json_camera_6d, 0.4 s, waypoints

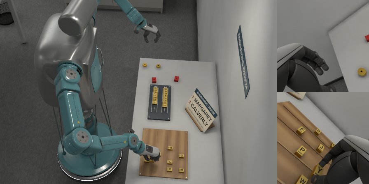R 69 345 1782, 3 64 77, 100 5 -8, 11, tips 15 28 124, 15 63 125, 7 44 67. L 81 -320 2172, 0 64 77, -99 13 -10, 35, tips 15 -22 124, 24 -72 125, 6 -72 125. Base. Camera 2446, 0 -64 -77
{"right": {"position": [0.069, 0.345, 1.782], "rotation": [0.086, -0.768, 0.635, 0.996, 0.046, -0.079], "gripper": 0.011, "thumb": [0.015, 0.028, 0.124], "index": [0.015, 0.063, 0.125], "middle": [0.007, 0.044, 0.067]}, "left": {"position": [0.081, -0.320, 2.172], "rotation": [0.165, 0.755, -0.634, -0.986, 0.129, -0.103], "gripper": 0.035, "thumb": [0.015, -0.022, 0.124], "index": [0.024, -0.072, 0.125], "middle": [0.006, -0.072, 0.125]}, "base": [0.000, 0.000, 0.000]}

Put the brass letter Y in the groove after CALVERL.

{"right": {"position": [0.076, 0.260, 1.846], "rotation": [0.085, -0.769, 0.634, 0.996, 0.046, -0.078], "gripper": 0.000, "thumb": [0.016, 0.040, 0.120], "index": [0.017, 0.050, 0.121], "middle": [0.007, 0.044, 0.063]}, "left": {"position": [0.082, -0.320, 2.172], "rotation": [0.165, 0.755, -0.635, -0.986, 0.128, -0.103], "gripper": 0.036, "thumb": [0.015, -0.022, 0.124], "index": [0.023, -0.072, 0.125], "middle": [0.006, -0.073, 0.125]}, "base": [0.000, 0.000, 0.000]}
